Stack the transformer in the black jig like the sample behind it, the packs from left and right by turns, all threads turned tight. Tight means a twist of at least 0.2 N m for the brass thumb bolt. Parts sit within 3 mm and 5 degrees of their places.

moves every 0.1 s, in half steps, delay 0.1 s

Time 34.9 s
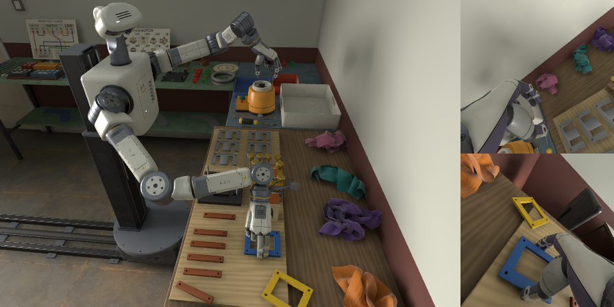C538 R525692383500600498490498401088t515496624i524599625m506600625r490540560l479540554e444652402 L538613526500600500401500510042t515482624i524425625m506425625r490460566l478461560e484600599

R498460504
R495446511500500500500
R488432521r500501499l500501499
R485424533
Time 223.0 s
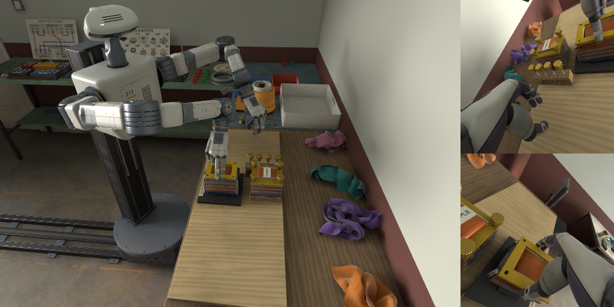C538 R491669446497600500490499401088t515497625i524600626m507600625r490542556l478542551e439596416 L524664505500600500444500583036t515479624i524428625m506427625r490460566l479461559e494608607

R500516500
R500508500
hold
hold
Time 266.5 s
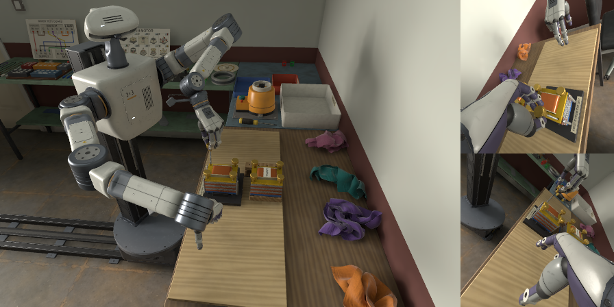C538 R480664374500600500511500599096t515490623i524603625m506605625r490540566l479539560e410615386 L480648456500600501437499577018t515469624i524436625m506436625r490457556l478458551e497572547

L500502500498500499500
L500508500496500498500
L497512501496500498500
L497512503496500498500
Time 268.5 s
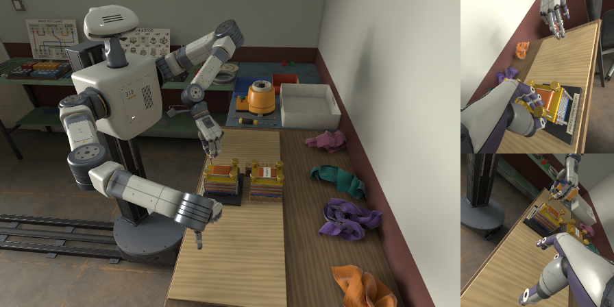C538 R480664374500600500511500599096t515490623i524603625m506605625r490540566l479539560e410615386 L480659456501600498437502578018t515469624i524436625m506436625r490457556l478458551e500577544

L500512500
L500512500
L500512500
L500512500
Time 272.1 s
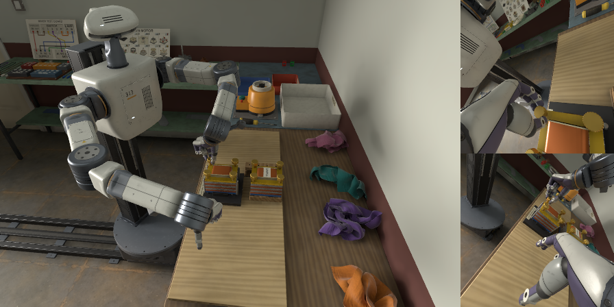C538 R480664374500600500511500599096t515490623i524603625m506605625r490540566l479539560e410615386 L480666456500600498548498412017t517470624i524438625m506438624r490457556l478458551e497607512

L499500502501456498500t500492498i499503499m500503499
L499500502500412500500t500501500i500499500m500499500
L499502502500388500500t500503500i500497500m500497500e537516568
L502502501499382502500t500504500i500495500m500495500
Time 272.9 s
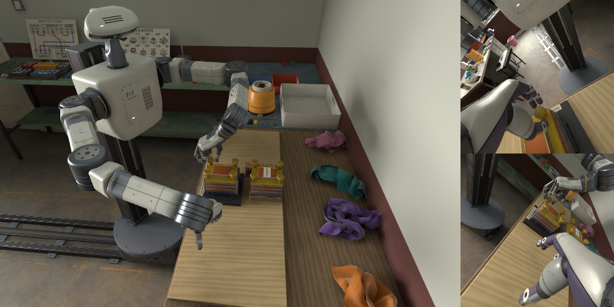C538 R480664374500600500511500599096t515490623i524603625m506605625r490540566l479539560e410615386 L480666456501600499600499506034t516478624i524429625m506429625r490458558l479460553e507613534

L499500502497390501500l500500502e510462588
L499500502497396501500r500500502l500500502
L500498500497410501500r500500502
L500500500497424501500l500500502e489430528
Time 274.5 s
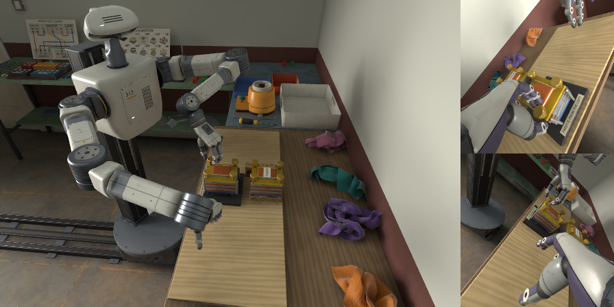C538 R480664374500600500511500599096t515490623i524603625m506605625r490540566l479539560e410615386 L480666456501600497410502544034t515477624i524429626m506429625r490459566l479461559e505601531

L499500502501382503500e451470401
L499500502501384503500e443448413
L500500500502384501500e438438423
L498498499502398501500t500495500i499506500m500505500e453466443
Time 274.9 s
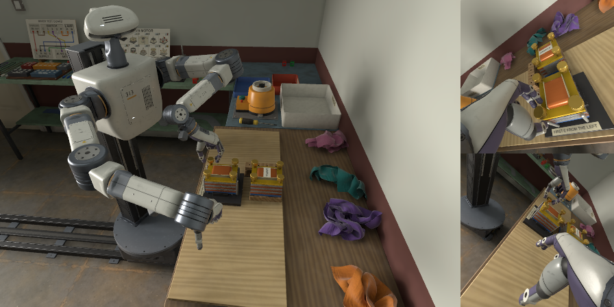C538 R480664374500600500511500599096t515490623i524603625m506605625r490540566l479539560e410615386 L480666456501600498407501464034t515477624i524429626m506429625r490459566l479461559e495593513

L499498497500438500500
L502500501499474502500t500495500i500506500m500505500
Lt500495500i500506500m500505500
Lt500496500i500506500m500505500
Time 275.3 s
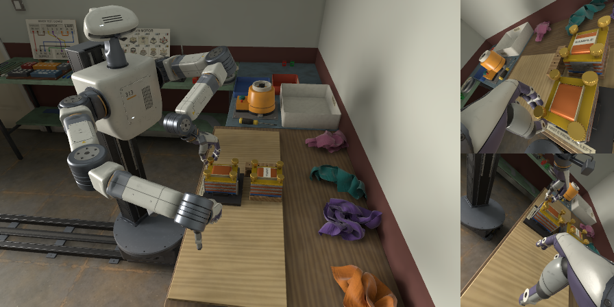C538 R480664374500600500511500599096t515490623i524603625m506605625r490540566l479539560e410615386 L480666456502600498428500431024t515473624i523434626m506434625r490459566l479461559e492592510

Lt500501500i500506500m500505500
Lt500496499i500503499m500502499
L498502499500516500500t501484496i499509497m500507497r500500498l500500498
L498502499501560498500t503472490i497513495m499511494r500500497e506480520
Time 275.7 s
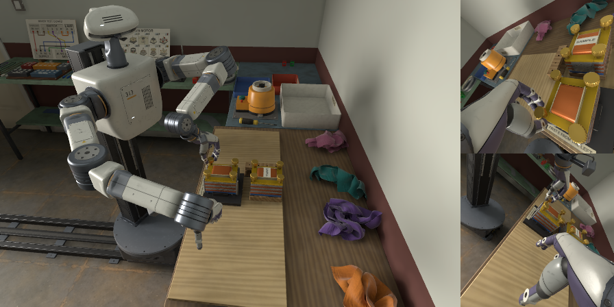C538 R480664374500600500511500599096t515490623i524603625m506605625r490540566l479539560e410615386 L480666456502600498428500431021t515473625i524438626m506437626r490459566l479461559e492592510

L498500499501598498500t503468487i497516494m499514493l501500497
L500500500501616498500r500500497e524468559
L500500500501616498500i497518493m500515493r500500497l501499498
L500500500501616498500l500500498e532480583
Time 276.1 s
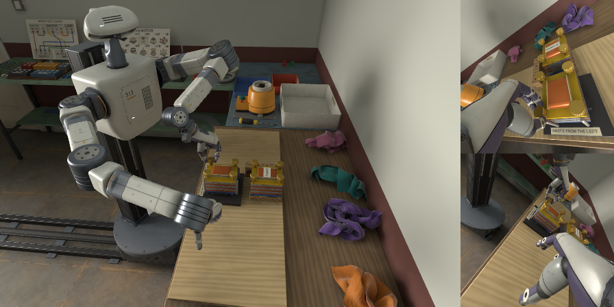C538 R480664374500600500511500599096t515490623i524603625m506605625r490540566l479539560e410615386 L480666456501600498402501481017t515469624i524438626m505438625r490459563l479461557e495587517

L500500500503616499500r499500497l500500498
L500500500503616497500l500500498e536498604
L500500500501616498500r500499497l500499498
L500500500501610498500e521504593
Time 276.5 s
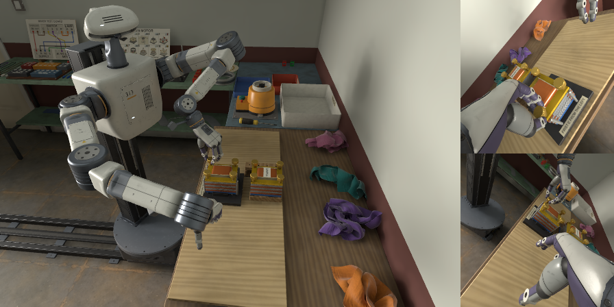C538 R480664374500600500511500599096t515490623i524603625m506605625r490540566l479539560e410615386 L480666456502600499426502568017t515470624i524438626m506438625r490459559l479460554e503586541

L498500499501600498500r500499498l500499498e508492570
L498500499501584498500e495478540
L498500499500566500500
L498500499500556500500r500499499l500499499e491478509
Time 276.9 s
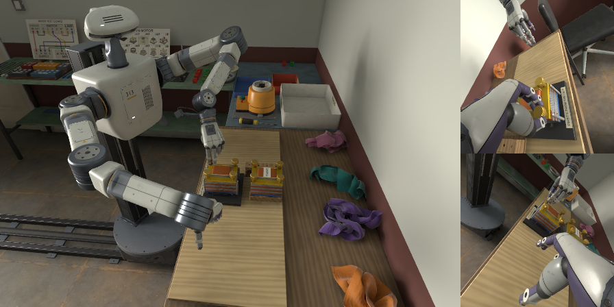C538 R480664374500600500511500599096t515490623i524603625m506605625r490540566l479539560e410615386 L480666456502600499478502598017t515469624i524438626m506437625r490458557l478459552e504584551

L500500500500554500500e499498506
L498500499501554498500e519544515
L498500499501556498500e534592522
L500500500500558500500e533608519
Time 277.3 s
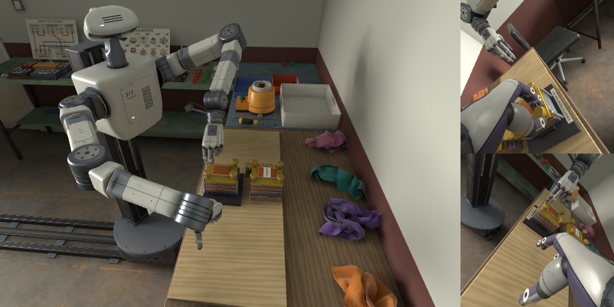C538 R480664374500600500511500599096t515490623i524603625m506605625r490540566l479539560e410615386 L480666456502600498522501598017t515470624i523438626m506438625r490458556l478458551e506590555

L500500500500560500500e524608505
L498500499501572498500e517610488
L498500499501592498500
L500500500501606498500
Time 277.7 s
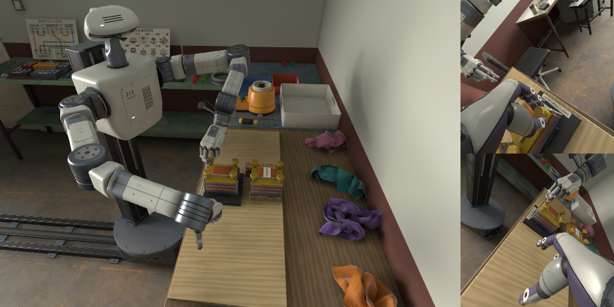C538 R480664374500600500511500599096t515490623i524603625m506605625r490540566l479539560e410615386 L480666456501600498558500582017t515470624i523438626m506438625r490458556l478458551e510607555

L498500499502614496500
L498500499502616496500e481514397
L498500499501618498500
Re500500500 L500500500502616496500e466484396
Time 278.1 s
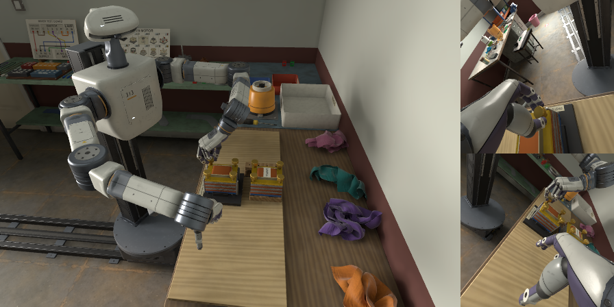C538 R480664374500600500511500599096t515490623i524603625m506605625r490540566l479539560e410615386 L480666456501600498600499507017t515470624i523438625m506438625r490458556l478458551e507617533

L500500500502618496500
L498500499502618495500e457470410
L498500499502616495500e455442425
L500500500502568496500t500484495i499509497m500507497e471442458
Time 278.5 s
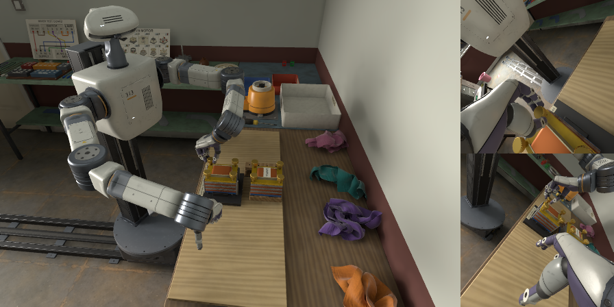C538 R480664374500600500511500599096t515490623i524603625m506605625r490540566l479539560e410615386 L480666456500600498579499439017t516470624i523438625m506439625r490458556l478458551e501614518

L500500500501480498500t499500500i500501500m500499500
L502500501498412499500t499502500i500498500m500497500e529498548
L502500501497386501500t499504500i499496500m500495500
L502500501499382502500t499507499i500491499m500491500r500501502l500501501e540494591
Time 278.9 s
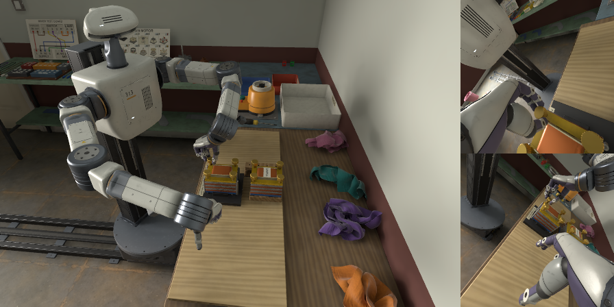C538 R480664374500600500511500599096t515490623i524603625m506605625r490540566l479539560e410615386 L480666456501600498578498437021t516473625i524437626m506437625r490458556l478458551e500608517

L500500500499382502500i500491499r500501504l501502505
L502500501497384501500t500503500i500494500l500501503e531482606
L501500503497382501500i500499500m500499500r500501507l501502506
L503500503497386501500r500501505e512460598
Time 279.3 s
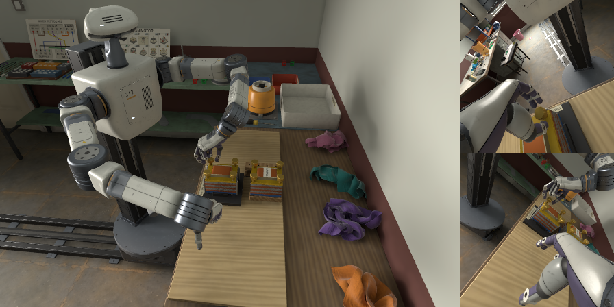C538 R480664374500600500511500599096t515490623i524603625m506605625r490540566l479539560e410615386 L480666456501600499599499515036t515479624i524428625m506429625r490459560l478460555e507606536

L502500501497388501500t500499500i500501500r500501505
L500500500497398503500l500500502e488422554
L498498499497416503500
L500498500497432501500
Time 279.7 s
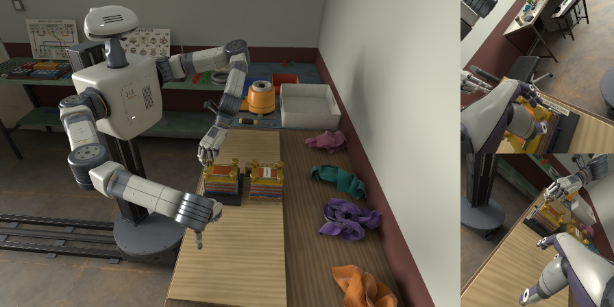C538 R480664374500600500511500599096t515490623i524603625m506605625r490540566l479539560e410615386 L480666456501600499560500580035t515478624i524429625m506429625r490460565l479461559e508595552

L498500499498440499500e444376468
L498500499498450499500
L498498499500464500500
L502500501500474500500e438428452
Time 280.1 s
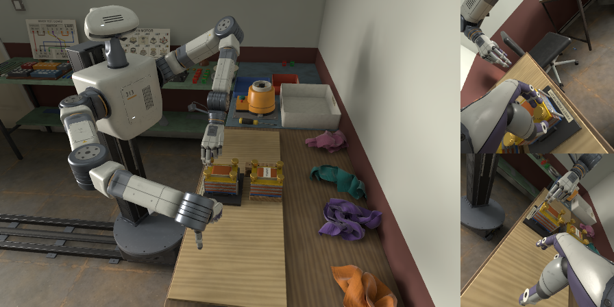C538 R480664374500600500511500599096t515490623i524603625m506605625r490540566l479539560e410615386 L480666456502600498517502599035t515478624i524429625m506429625r490460566l479461559e494567544

L504500502500480500500e453450463
L499502502499482502500e477478483
L496502500501482503500e518518515
L498500499499482502500
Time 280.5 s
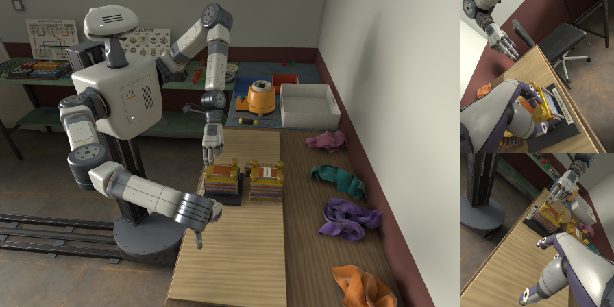C538 R480664374500600500511500599096t515490623i524603625m506605625r490540566l479539560e410615386 L480666456502600498504502600035t515478624i524429625m506429625r490460566l479461559e488561539

L504498502500480500500
L504498500500480500500
L501500498500482500500
L498500499500482500500
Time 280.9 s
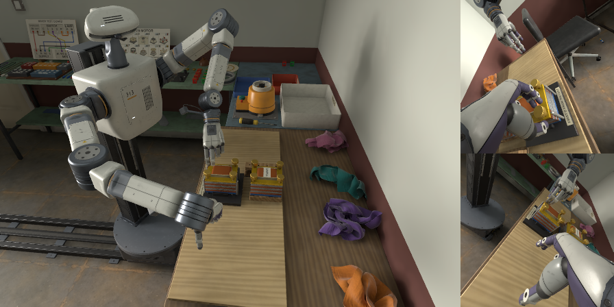C538 R480664374500600500511500599096t515490623i524603625m506605625r490540566l479539560e410615386 L480666456501600498489502599035t515478624i524429625m506429625r490460566l479461559e495569545

L500500500500482500500
L500500500500472500500
L500502500499440502500
L498500499497406501500e503520451
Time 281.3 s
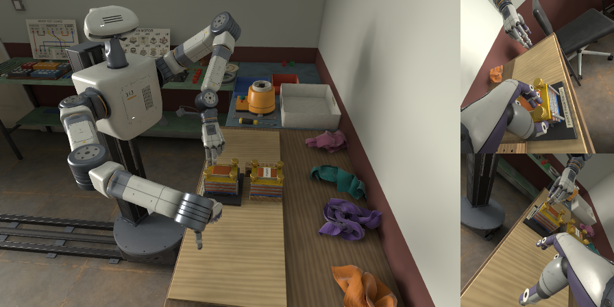C538 R480664374500600500511500599096t515490623i524603625m506605625r490540566l479539560e410615386 L480666456501600499471502596035t515478624i524429625m506429625r490460566l479461559e497573544

L499500497497388501500
L499500497497382501500e489528409
L498500499499382502500e494552412
L500500500501382503500
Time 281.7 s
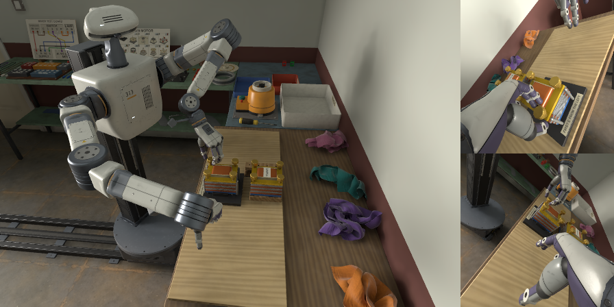C538 R480664374500600500511500599096t515490623i524603625m506605625r490540566l479539560e410615386 L480666456501600497417503556035t515478624i524429625m506429625r490460566l479461559e496576533

L500502500501384503500
L498502499499384502500
L497502501499384502500e473528435
L498500499501394503500t500496500i500504500m500504500e489548451
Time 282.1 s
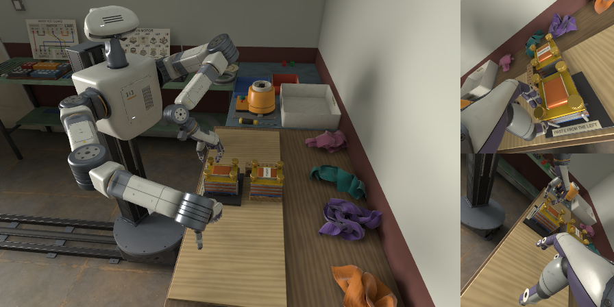C538 R480664374500600500511500599096t515490623i524603625m506605625r490540566l479539560e410615386 L480666456501600497403501477035t515478624i524429625m506429625r490460566l479461559e493584516

L500500500502430501500
L502502501502470501500t500496500i500504500m500504500
L500500500500492500500t500496500i500504500m500504500
Lt500496500i500504500m500504500
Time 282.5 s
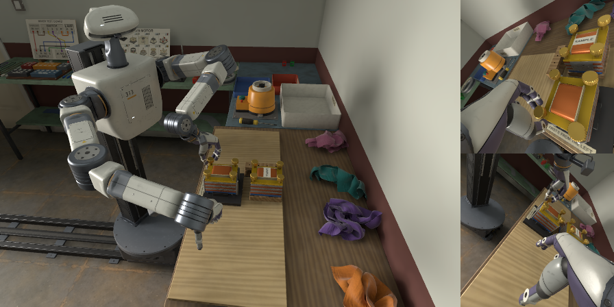C538 R480664374500600500511500599096t515490623i524603625m506605625r490540566l479539560e410615386 L480666456501600499428500431026t515474624i524433625m506433625r490460566l479461559e491591509

L500500500i500504500m500504500
Lt499496500i499500500m500505500
Lt500494499i499503499m500502499
Lt501482495i499508498m500507497r500500498l500500498
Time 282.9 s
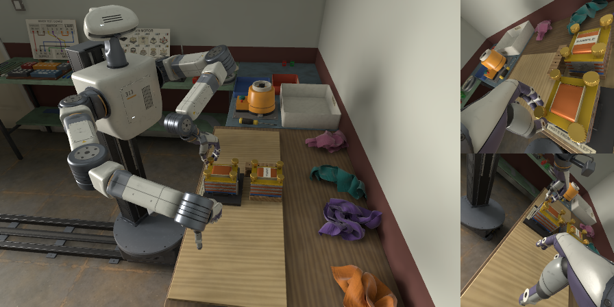C538 R480664374500600500511500599096t515490623i524603625m506605625r490540566l479539560e410615386 L480666456502600499428500431021t515472625i523435625m506436626r490460566l479461559e491591509

L500500500500528500500t502478493i499511497m500509496r500500497l501500497
L500500500501574498500t502479493
L502500501501606498500t502479493i499511497m500511496r500500497l501499497
L502500501501614498500r500500497
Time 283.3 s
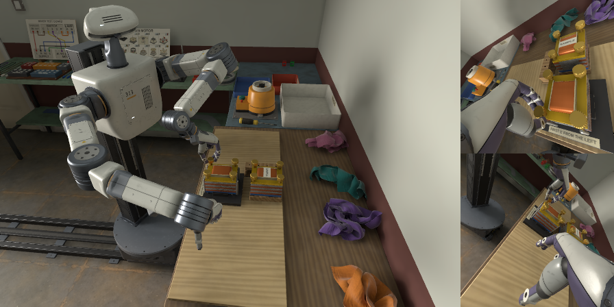C538 R480664374500600500511500599096t515490623i524603625m506605625r490540566l479539560e410615386 L480666456502600499409501458018t515470624i524436625m506437625r490460563l479461557e492590512

L500500500501616498500t503476491i498512496m499512495l500500498e531478576
L501500498501616498500t503472489i498513495m499513494r500500497l500500498
L501500498501616498500t504470488i497515495m499514494l500500498e534490599
L501500498501618498500r500499497l500499498
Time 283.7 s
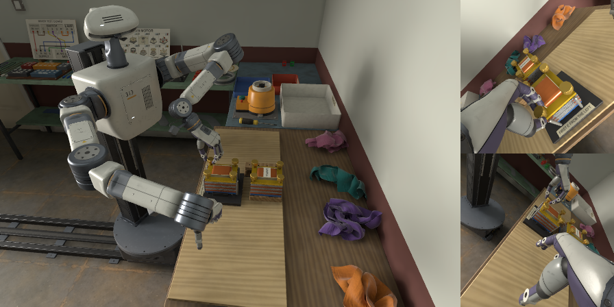C538 R480664374500600500511500599096t515490623i524603625m506605625r490540566l479539560e410615386 L480666456501600498408502538018t515470624i524437625m506437625r491460560l479460554e499586527

L499500497501612498500l500499498e527504600
L498500499501606498500
L498502499501596498500r499499499l500499499e507496562
L498502499501580498500e495478535
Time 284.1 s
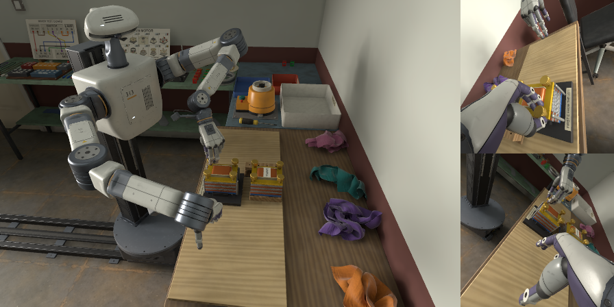C538 R480664374500600500511500599096t515490623i524603625m506605625r490540566l479539560e410615386 L480666457502600499462502592017t516469624i523437625m506437625r491459557l479459552e504586547

L498500499500562500500
L496500498500554500500t502471488r500499499
L498500499500552500500
L498500499501554498500e520550514
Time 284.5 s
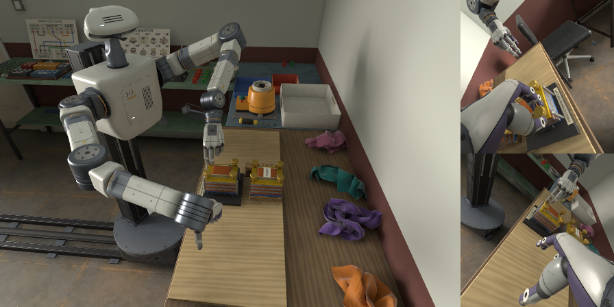C538 R480664374500600500511500599096t515490623i524603625m506605625r490540566l479539560e410615386 L480666456501600498505502600017t516469624i523437625m506437625r490458557l478458551e503582552

L497500497501558498500e535596520
L498500499500560500500e534614518
L498500499500560500500e523610502
L498500499501576498500e515610481
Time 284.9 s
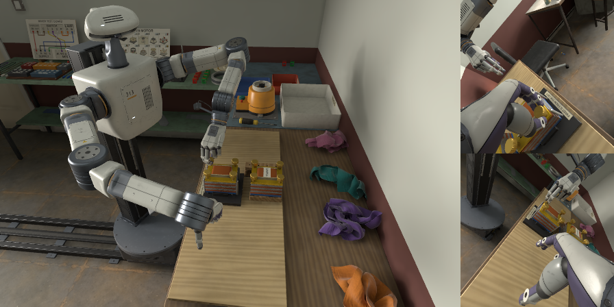C538 R480664374500600500511500599096t515490623i524603625m506605625r490540566l479539560e410615386 L480666456501600498544501590017t516470624i523437625m506438625r490458556l478458551e508597556

L498500499502594496500
L498502499503608499500
L498502499503616499500
L497500501501620498500e479520396
